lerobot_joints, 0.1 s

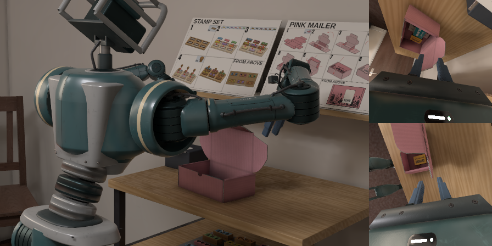R joints 99 43 -88 83 -67 82 -45, 529 -161 218, 3 41 -91, 100 -8 0, 34. L joints 83 55 -72 95 111 -70 -38, 517 174 207, 17 -62 -77, 97 25 1, 34. Torso joints 342. Base. Camera -906 -1229 567, 69 70 -18, 71 -70 2
{"right_j1.pos": 99.4, "right_j2.pos": 43.0, "right_j3.pos": -88.0, "right_j4.pos": 83.3, "right_j5.pos": -66.7, "right_j6.pos": 81.8, "right_j7.pos": -44.6, "right_grip.pos": 31, "left_j1.pos": 83.4, "left_j2.pos": 55.1, "left_j3.pos": -72.1, "left_j4.pos": 95.2, "left_j5.pos": 110.7, "left_j6.pos": -70.1, "left_j7.pos": -37.9, "left_grip.pos": 31, "t1.pos": 342.3, "forward.pos": 0.0, "left.pos": 0.0, "turn_left.pos": 0.0}

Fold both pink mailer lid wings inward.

{"right_j1.pos": 99.4, "right_j2.pos": 43.0, "right_j3.pos": -88.0, "right_j4.pos": 83.2, "right_j5.pos": -66.7, "right_j6.pos": 81.8, "right_j7.pos": -44.6, "right_grip.pos": 31, "left_j1.pos": 81.0, "left_j2.pos": 48.4, "left_j3.pos": -70.1, "left_j4.pos": 78.7, "left_j5.pos": 116.3, "left_j6.pos": -78.7, "left_j7.pos": -61.3, "left_grip.pos": 31, "t1.pos": 342.2, "forward.pos": 0.1, "left.pos": 0.0, "turn_left.pos": 0.0}
